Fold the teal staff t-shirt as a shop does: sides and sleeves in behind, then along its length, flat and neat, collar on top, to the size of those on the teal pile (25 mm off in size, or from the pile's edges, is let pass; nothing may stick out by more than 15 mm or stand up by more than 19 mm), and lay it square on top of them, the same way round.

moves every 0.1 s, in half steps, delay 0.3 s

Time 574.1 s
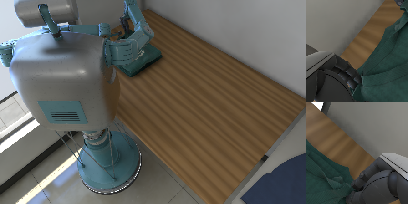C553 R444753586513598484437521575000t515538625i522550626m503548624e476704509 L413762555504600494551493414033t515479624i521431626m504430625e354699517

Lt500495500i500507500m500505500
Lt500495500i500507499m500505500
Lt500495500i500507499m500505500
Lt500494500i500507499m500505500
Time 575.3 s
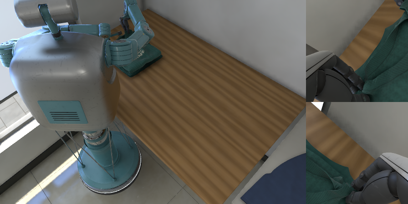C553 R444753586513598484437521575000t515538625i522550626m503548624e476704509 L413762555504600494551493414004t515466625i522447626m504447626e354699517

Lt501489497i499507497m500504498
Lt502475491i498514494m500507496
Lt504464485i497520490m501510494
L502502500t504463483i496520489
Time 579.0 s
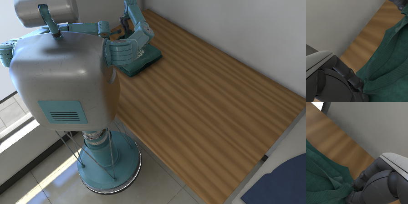C553 R444753586513598484437521575000t515538625i522550626m503548624e476704509 L412758555505599491551490415000t514465625i521450625m503451625e352698518

hold
L500500500
hold
hold
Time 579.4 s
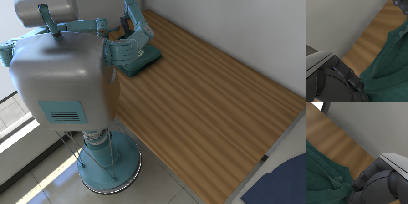C553 R444753586513598484437521575000t515538625i522550626m503548624e476704509 L411756556506599490551488415000t514465625i521450625m503451625e351697518

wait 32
R500500502 L498500502
R498500504 L496500504
R497500508 L494498505
R495500509502500502500 L494498505
R495500509 L493498507
R495500511502502502500 L493498507
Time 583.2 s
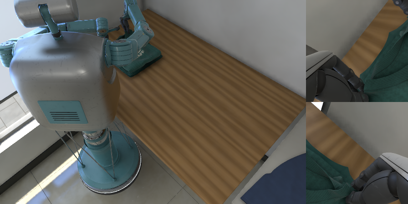C553 R443753587513598484437521575000t515538625i522550626m503548624e475703510 L411756556506599490551488415000t514465625i521450625m503451625e351697518

R495498513 L491498507
R493500511502500502500 L491498507
R493500511502500502500 L493498507
R495500511 L493498507
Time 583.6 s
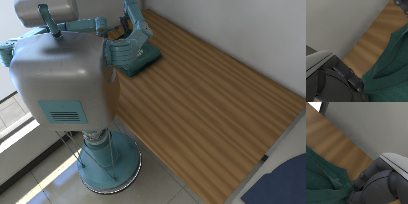C553 R442753588512598485438519576000t515538625i522550626m503548624e473702511 L410755557506599490551488415000t514465625i521450625m503451625e350697519

R495500511502502500500 L493498507
R493500511 L493498507
R495500511502500502500 L495498507
R497500508502500502500 L495498507
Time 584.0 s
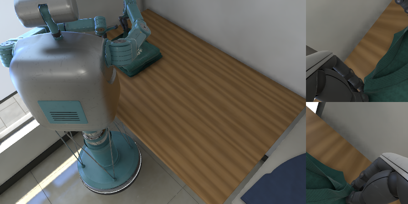C553 R441753591511598486438518576000t515538625i522550626m503548624e471701512 L408755559506599490551488415000t514465625i521450625m503451625e348696519

R497500506 L494498505
R497500506 L494498503
R498500504502500502500
hold
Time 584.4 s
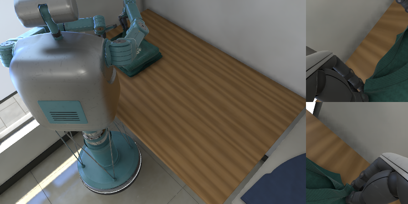C553 R440753592510599487438516577000t515538625i522550626m503548624e469700513 L407755560506599490551488415000t514465625i521450625m503451625e348696519

hold
hold
hold
hold
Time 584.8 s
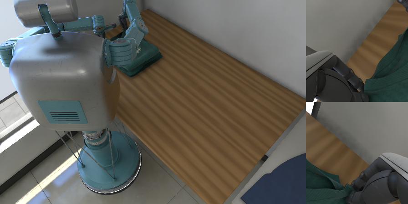C553 R440753593509599488438515577000t515538625i522550626m503548624e469700513 L406754560506599490551488415000t514465625i521450625m503451625e347696519

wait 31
R498504500 L500504502
R498508502 L498508502
R498512502502500502500 L498512500
R498512502504500504500 L498512500
R500514500 L498514502502500500500
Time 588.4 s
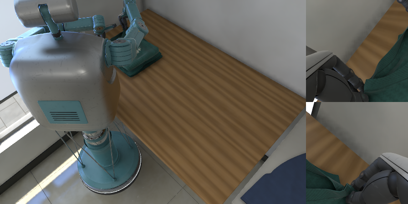C553 R440754593510599488438515577000t515538625i522550626m503548624e468700513 L406755560506599490551488415000t514465625i521450625m503451625e347696519

R498514502504500502500 L498514502
R498512502504500502500 L496512502
R498510502502500502500 L496510500
L498506500502500502500
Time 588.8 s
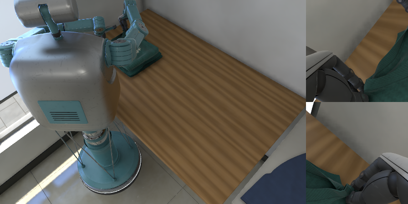C553 R439756594508599491437512577000t515538625i522550626m503548624e469702512 L406758561506599490551489415000t514465625i521450625m503451625e347698519

hold
L500500500500500500500
hold
hold
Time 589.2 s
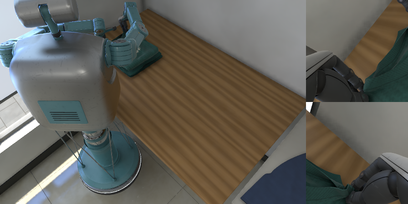C553 R439758594507599491437511577000t515538625i522550626m503548624e469702512 L405759561505599491551490414000t514465625i521450625m503451625e347698518

R500502502504500504500m502492495 L500502502502500502500i497523488
R498502502507500505500t503526488i498485493m501498497 L498502504504500504500t504474489i498514493m501503496
R496502502507500507500t501504496i499504499m500512500 L498502504506500503500t502494496i500495499m501489499
R496500504509500507500t500486499i500519501m498522501 L497500506506500503500t501511499i499481501m501479501
